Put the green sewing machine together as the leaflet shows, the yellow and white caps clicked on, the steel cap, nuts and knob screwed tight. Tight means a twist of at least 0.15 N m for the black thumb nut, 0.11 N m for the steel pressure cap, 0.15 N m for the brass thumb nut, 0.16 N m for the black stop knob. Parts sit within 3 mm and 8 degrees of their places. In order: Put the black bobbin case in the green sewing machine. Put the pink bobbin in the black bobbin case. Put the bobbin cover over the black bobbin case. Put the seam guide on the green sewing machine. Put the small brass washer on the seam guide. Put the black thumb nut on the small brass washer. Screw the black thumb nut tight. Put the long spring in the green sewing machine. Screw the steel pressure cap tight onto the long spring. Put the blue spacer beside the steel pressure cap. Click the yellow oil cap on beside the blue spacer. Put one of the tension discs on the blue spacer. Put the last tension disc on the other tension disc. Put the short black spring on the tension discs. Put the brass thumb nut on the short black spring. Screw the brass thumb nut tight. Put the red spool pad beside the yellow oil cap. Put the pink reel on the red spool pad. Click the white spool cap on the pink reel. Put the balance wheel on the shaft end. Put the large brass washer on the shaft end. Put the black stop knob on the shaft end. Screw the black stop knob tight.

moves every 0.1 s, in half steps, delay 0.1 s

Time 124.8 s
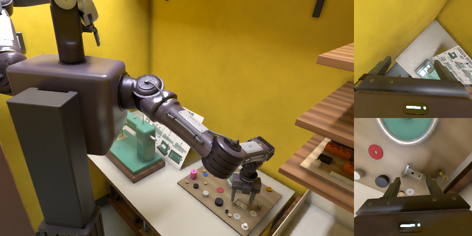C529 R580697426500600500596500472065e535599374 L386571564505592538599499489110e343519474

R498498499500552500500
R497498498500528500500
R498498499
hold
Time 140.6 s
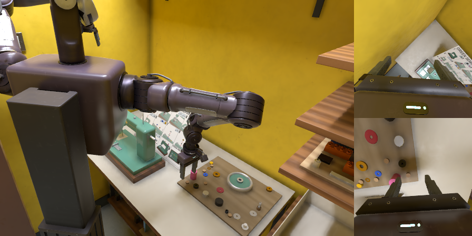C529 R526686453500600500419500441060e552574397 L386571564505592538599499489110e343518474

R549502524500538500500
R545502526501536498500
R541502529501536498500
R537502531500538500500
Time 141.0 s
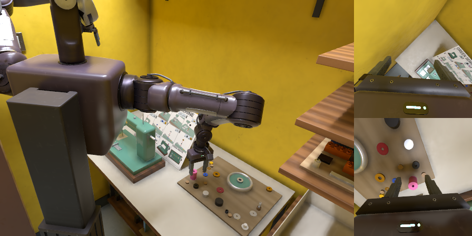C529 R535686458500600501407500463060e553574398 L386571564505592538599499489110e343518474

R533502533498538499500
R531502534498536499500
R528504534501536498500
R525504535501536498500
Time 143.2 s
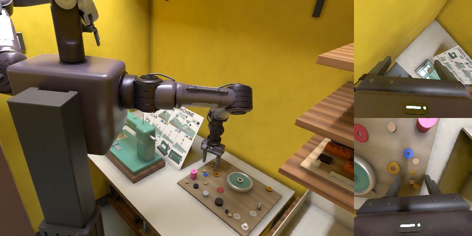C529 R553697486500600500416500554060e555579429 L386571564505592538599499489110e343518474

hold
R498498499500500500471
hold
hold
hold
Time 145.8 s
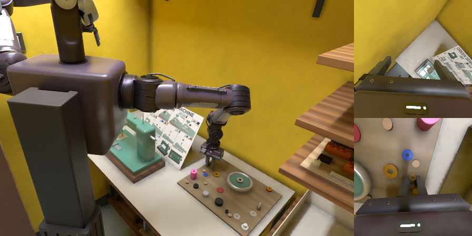C529 R553702486500600500416500554018e555581432 L386571564505592538599499489110e343518474

R491432485500486500500
R486434474500478500500
R481454467500468500500
R479474463499464502500
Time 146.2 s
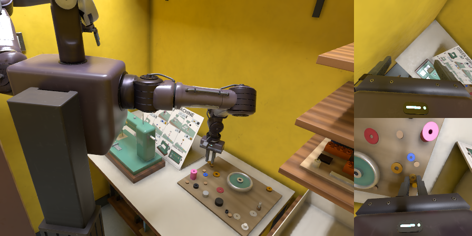C529 R551690482500600501409500542018e556578422 L385571564505592538599499489110e343518474

R476484463499464502500
R476490463498464499500
R476490463500462500500
R473490464500462500500
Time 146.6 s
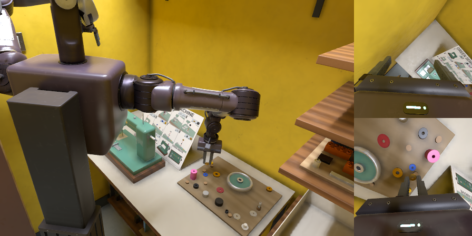C529 R546686474500600500401500511018e556577411 L386571564505592538599499489110e343518474

R470492465500464500500
R469492463500464500500
R468492465500464500500
R466492469500464500500
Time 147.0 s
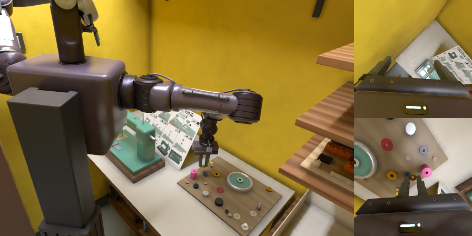C529 R540685467500600500401500486018e555576406 L385571564505592538599499489110e343518474

R463492469500464500500e494500480
R460494470500464500500e493504481
R456494469499464502500
R453494470500464500500
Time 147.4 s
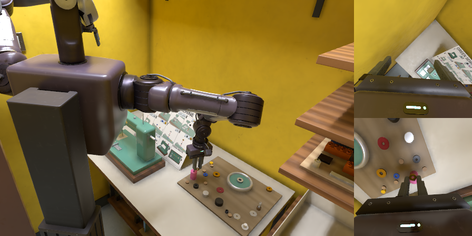C529 R531684460500600500410500456018e553575400 L386571564505592538599499489110e343518474

R449496472500464500500
R445496474500464500500
R441496477500462500500
R435498480500462500500
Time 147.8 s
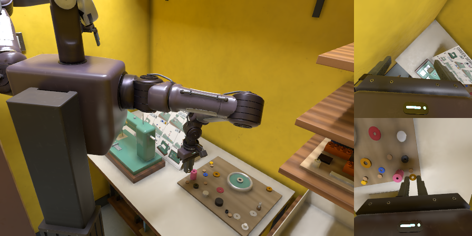C529 R521683455500600500424500435018e553575399 L385571564505592538599499489110e343518474

R431500482500464500500
R423500484500464500500
R413502487500464500500
R406504492500464500500
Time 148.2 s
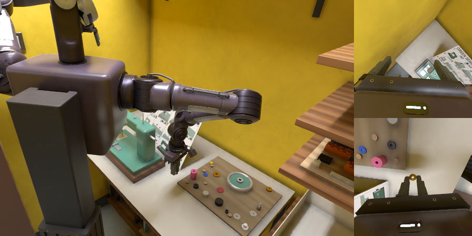C529 R505683451500600500445500416018e555576408 L386571564505592538599499489110e343518474

R399506495500464500500e489536654
R396506500500464500500e466546675
R398506504499466497500e443558675
R394506503498466499500e416562665
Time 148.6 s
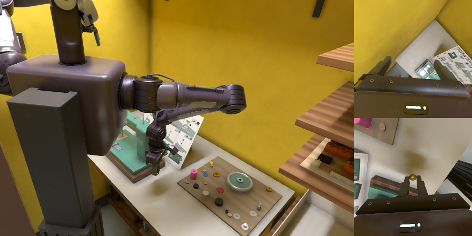C529 R483685451501600500470500405018e553584439 L386571564505592538599499489110e343519474

R396504510500464500500e397552646
R401502517500462500500e390534624
R406500528500462500500e387508606
R413498537500464500500e394484589
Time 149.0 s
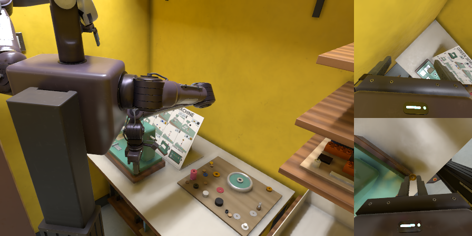C529 R461686454501600500497500400018e531595471 L385571564505592538599499489110e343518474

R418498543499464502500e408472567
R426498550501462503500e416460550
R433496560502462501500e429462537
R440494568500464500500
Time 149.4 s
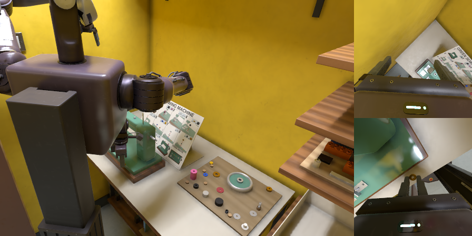C529 R442686467501600500529500404018e505588489 L385571564505592538599499489110e343518474

R443492575500464500500
R449490584500464500500
R455490590502464501500
R464490591502464501500
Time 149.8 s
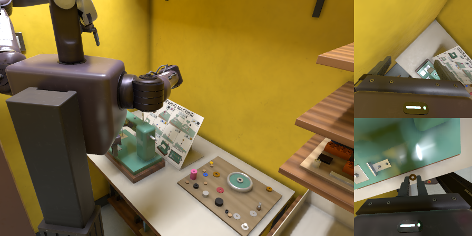C529 R430684486501600500554500416018e495584493 L385571564505592538599499489110e343518474

R475492591500468500500
R490498575500478500500
R508502548502488501500
R514506523
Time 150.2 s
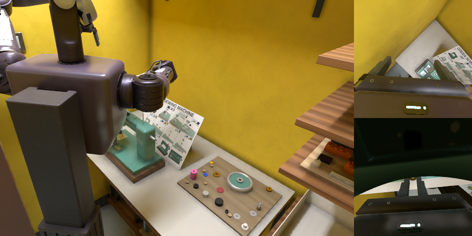C529 R426683501501600500568499427018e491581494 L385571564505592538599499489110e343518474

R509508508
R504506498500500500500
hold
hold
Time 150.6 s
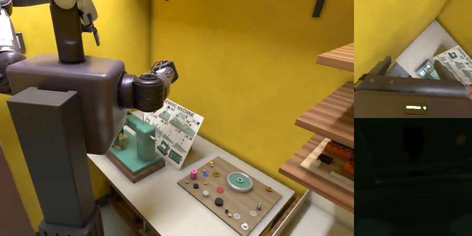C529 R428685503501600500569500427018e492581494 L385571564505592538599499489110e343518473

hold
hold
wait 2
R504500498
hold
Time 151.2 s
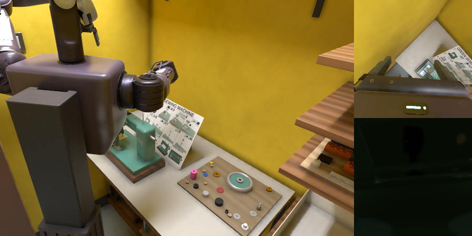C529 R428685503501600500569500427018e492581494 L385571564505592538599499489110e343518474

R504498498
hold
hold
R502504497
R502510497
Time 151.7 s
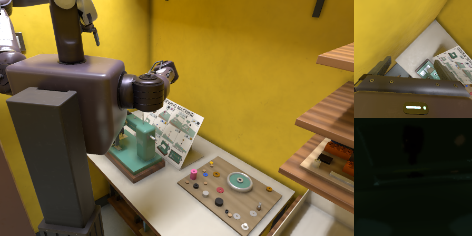C529 R428685503501600500569500427018e492581494 L385571564505592538599499489110e343518473

R501512498
R503510499
R503506499
R501502498
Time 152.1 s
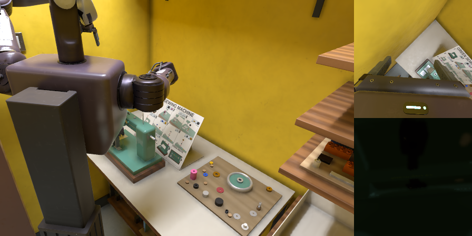C529 R428688503501600500569500427018e492582494 L385571564505592538599499489110e343518474

hold
hold
R502498497500500500519
hold
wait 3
